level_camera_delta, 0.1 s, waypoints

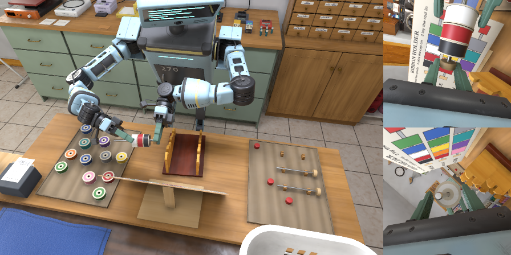R -232 749 635, 86 29 -43, 1 82 57, 62. L -138 748 636, -16 40 -90, -1 91 41, 30. Base. Camera 955, 0 73 68, 100 0 0

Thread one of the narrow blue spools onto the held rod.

R431499545483483517500 L580500500500500500470 B500500500
